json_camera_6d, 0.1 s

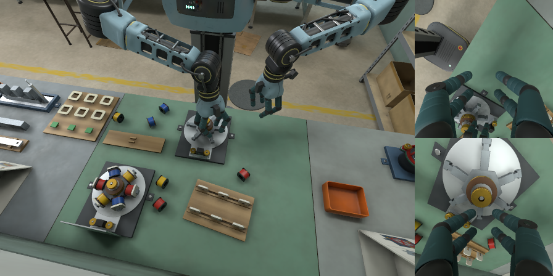R 18 -32 685, 9 67 73, 90 -38 24, 26, tips 19 -21 131, 19 22 131, -19 21 131, -19 -21 131. L 187 -105 694, 0 53 85, 42 77 -48, 38, tips 19 27 131, 19 -27 131, -19 -27 131, -19 27 131. Base. Camera 647, 0 -53 -85
{"right": {"position": [0.018, -0.032, 0.685], "rotation": [-0.436, -0.635, 0.637, 0.895, -0.379, 0.236], "gripper": 0.026, "thumb": [0.019, -0.021, 0.131], "index": [0.019, 0.022, 0.131], "middle": [-0.019, 0.021, 0.131], "ring": [-0.019, -0.021, 0.131]}, "left": {"position": [0.187, -0.105, 0.694], "rotation": [0.909, -0.351, 0.224, 0.416, 0.773, -0.479], "gripper": 0.038, "thumb": [0.019, 0.027, 0.131], "index": [0.019, -0.027, 0.131], "middle": [-0.019, -0.027, 0.131], "ring": [-0.019, 0.027, 0.131]}, "base": [0.000, 0.000, 0.000]}

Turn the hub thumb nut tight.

{"right": {"position": [-0.007, -0.075, 0.710], "rotation": [-0.435, -0.630, 0.643, 0.895, -0.377, 0.236], "gripper": 0.025, "thumb": [0.019, -0.021, 0.131], "index": [0.019, 0.021, 0.131], "middle": [-0.019, 0.021, 0.131], "ring": [-0.019, -0.021, 0.131]}, "left": {"position": [0.186, -0.107, 0.694], "rotation": [0.909, -0.351, 0.223, 0.416, 0.771, -0.482], "gripper": 0.039, "thumb": [0.019, 0.027, 0.132], "index": [0.019, -0.027, 0.131], "middle": [-0.019, -0.027, 0.131], "ring": [-0.019, 0.027, 0.131]}, "base": [0.000, 0.000, 0.000]}
